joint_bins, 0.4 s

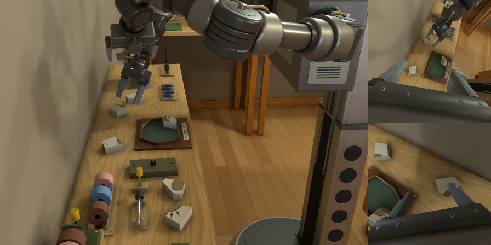R joints 100 23 -123 88 -34 -2 -66, 659 -126 76, 36 34 -87, 68 -73 0, 91. L joints 102 37 -80 83 -70 28 -112, 614 151 320, 11 -66 -74, -99 -17 1, 110. Torso joints 751. Camera 527 1277 646, -5 -90 -43, -100 6 0

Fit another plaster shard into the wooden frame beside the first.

123 128 118 84 149 191 60 211 128 128 128 128 128 128 128 255 128
